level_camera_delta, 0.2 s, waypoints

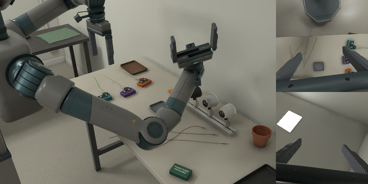R 157 353 956, -11 -81 -58, 97 -21 11, 128. L -197 542 1257, 0 100 0, -61 0 79, 128. Camera 912, -4 50 86, 100 7 0

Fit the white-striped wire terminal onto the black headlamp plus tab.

R530522539456524520500 L500500500
